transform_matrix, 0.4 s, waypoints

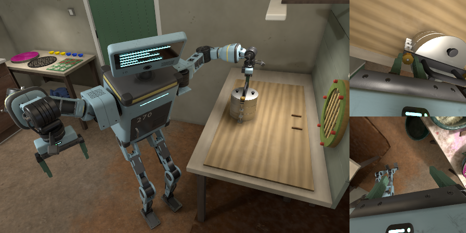R 379 -485 427, 0 0 -100, 0 -100 0, 110. L 189 716 207, 0 0 -100, 60 -80 0, 27. Base. Camera 1036 -499 973, -67 47 -58, 61 79 -7
right matrix: 1.000 0.000 0.001 0.379 0.000 -1.000 0.001 -0.485 0.001 -0.001 -1.000 0.427; gripper: 0.110
left matrix: 0.797 0.605 -0.002 0.189 0.605 -0.797 0.001 0.716 -0.001 -0.002 -1.000 0.207; gripper: 0.027
base: 0.000 0.000 0.000

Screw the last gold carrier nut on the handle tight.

right matrix: 1.000 0.000 0.001 0.379 0.000 -1.000 0.000 -0.485 0.001 0.000 -1.000 0.428
left matrix: 0.799 0.601 -0.003 0.189 0.601 -0.799 0.001 0.717 -0.001 -0.003 -1.000 0.207; gripper: 0.042
